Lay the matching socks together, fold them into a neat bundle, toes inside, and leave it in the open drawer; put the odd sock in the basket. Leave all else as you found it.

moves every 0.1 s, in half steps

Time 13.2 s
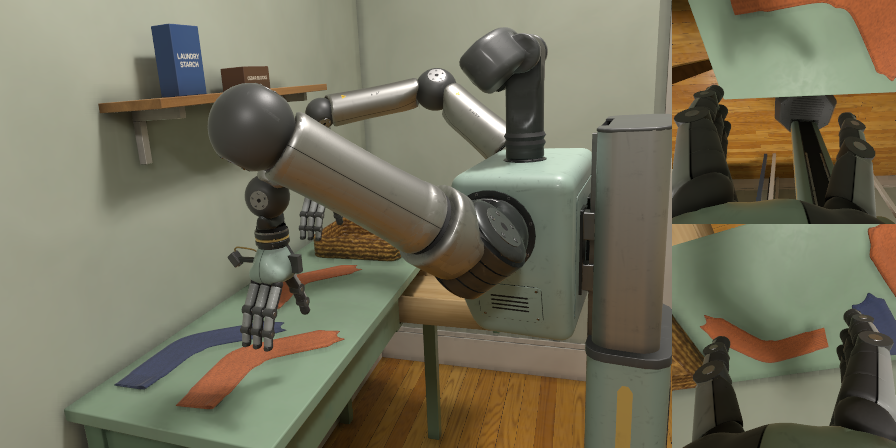C514 R485587605500600500451500413126t500425645i523574647m500574647r477574647e560506596 L468599486500600500549500587126t500576645i523426647m500426647r477426647e477507413

R502498499 L502498499
B504499495
B514496483
B527492468
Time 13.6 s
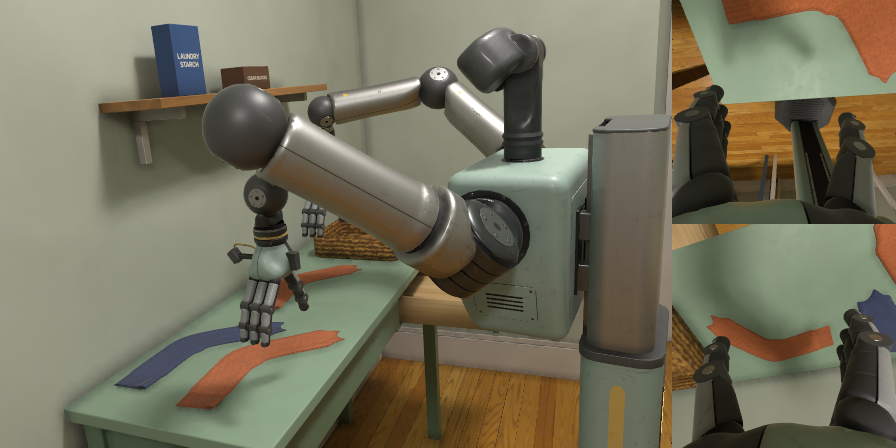C514 R487586610500600501448501415126t500425645i523574647m500574647r477574647e561506599 L466598491499600501552499585126t500576645i523426647m500426647r477426647e474507418

B537489458
B541488453
B539488455
B530490464
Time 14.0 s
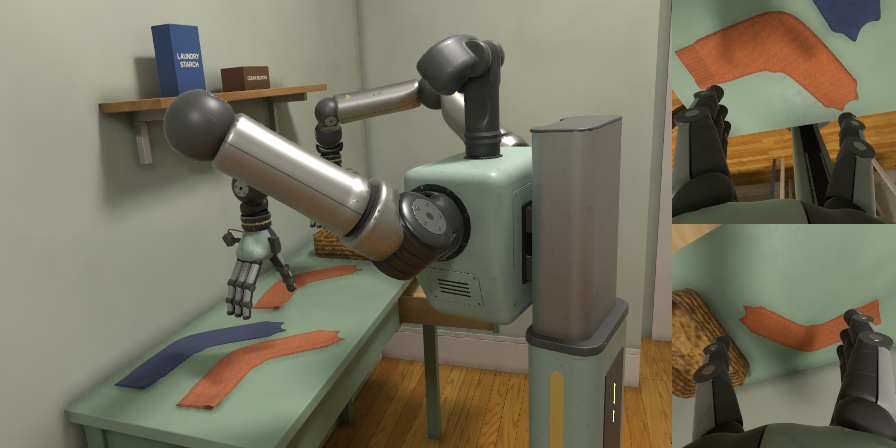C514 R492588638501600500437500423126t500425645i523574647m500574647r477574647e565506614 L455600524500600500563500577126t500576645i523426647m500426647r477426647e454507447

B518494478
hold
hold
L500500494
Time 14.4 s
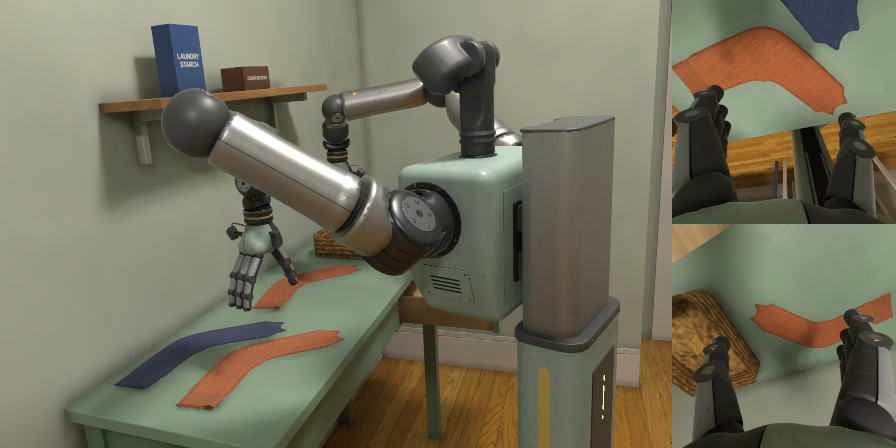C514 R496586641500600500435500424126t500425645i523574647m500574647r477574647e568505619 L456599528500600500565500576126t500576645i523426647m500426647r477426647e450507455

hold
hold
hold
hold
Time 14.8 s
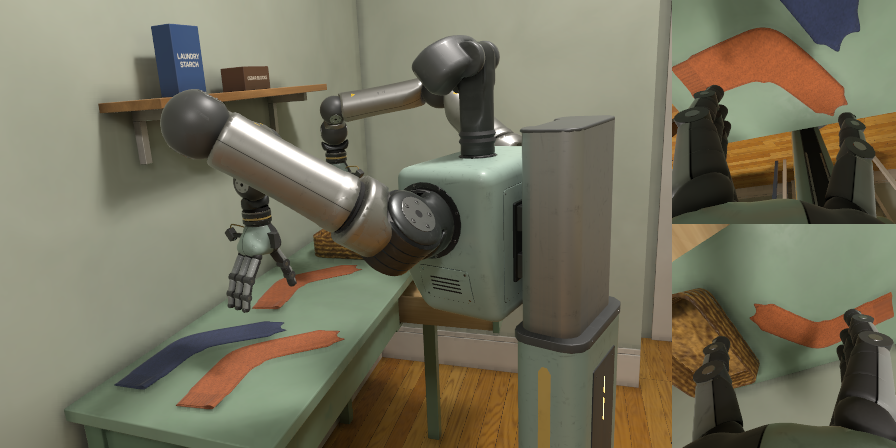C514 R495587642500600500435500424126t500425645i523574647m500574647r477574647e567506619 L455599528500600500565500576126t500576645i523426647m500426647r477426647e450507456

hold
hold
hold
R502504504500504500500t500502500i500498500m500498500r500498500 L499502520500474500500t500497500i500503500m500503500r500503500
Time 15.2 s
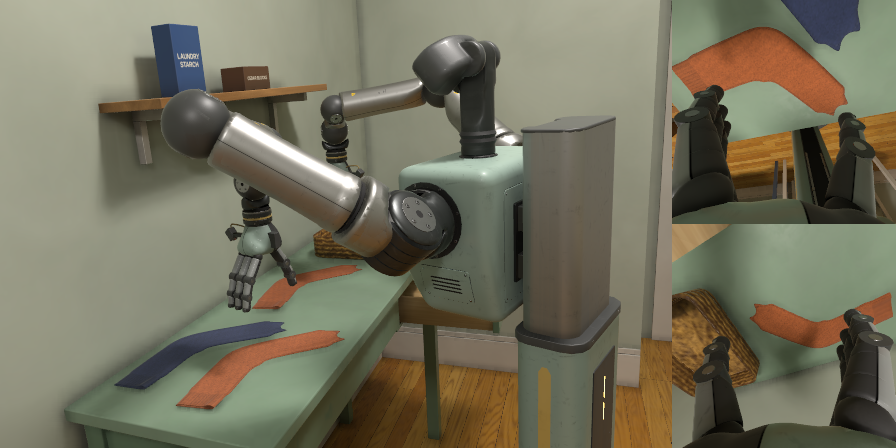C514 R495587642500600500434500424126t500425645i523574647m500574647r477574647e567505619 L455599528500600500564500577126t500576645i523426647m500426647r477426647e450507456

R501510508500508500500t500506500i500494500m500494500r500494500 L496504538500446500500t500494500i500506500m500506500r500506500
R500514511500508500500t500509500i500491500m500491500r500491500 L495504547500436500500t500491500i500509500m500509500r500509500
R502512510499508503500t500510500i500490500m500490500r500490500 L495504545500438500500t500490500i500510500m500510500r500510500
R501510508501510502500t500510500i500490500m500490500r500490500 L496504543500436500500t500490500i500510500m500510500r500510500e497504546
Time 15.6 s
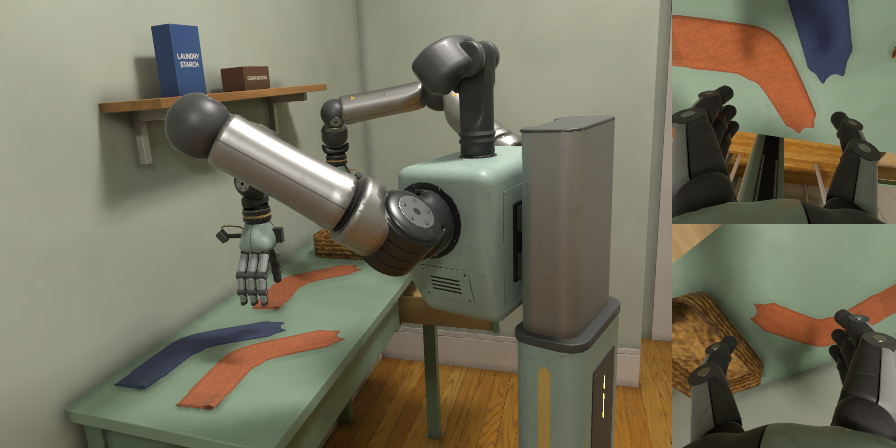C514 R495590644499600500430499429110t500435646i523562647m500562647r477562647e567507620 L453600539500600500521500598110t500565645i523438647m500438647r477438647e449508465

R503510507500510500500t500508499i500490499m500490499r500490499 L498502542502436499500t500492500i500510500m500510500r500510500e498504544
R500510506500508500500t500506499i500489499m500489499r500489499 L496502543503436501500t500494500i500511500m500511500r500511500
R501512508500508500500t500506500i500489500m500489500r500489500 L494504543501436502500t500494500i500511500m500511500r500511500
R501512508501508502500t500507500i500489500m500489500r500489500 L494504543500438500500t500493500i500511500m500511500r500511500
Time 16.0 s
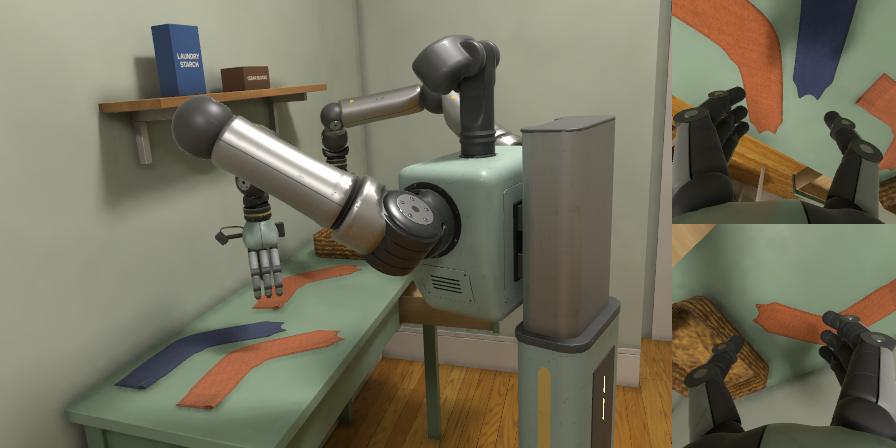C514 R495592646500600500426500433091t500442645i523551646m500551646r477551646e566509621 L452601547500600501479499598091t500558646i523449647m500449647r477449647e448509474

R501510508501508502500t500508499i500489500m500489500r500489500 L495504545502436499500t500492499i500511500m500511500r500511500
R501510508498510501500t500509500i500489500m500489500r500489500 L497504545502438499500t500492499i500511500m500511500r500511500
R499510509498510501500t500509500i500489500m500489500r500489500 L496504543500438500500t500491500i500511500m500511500r500511500
R499512509500508500500t500510500i500495500m500495500r500495500 L496504543500436500500t500490500i500505500m500505500r500505500e513500547
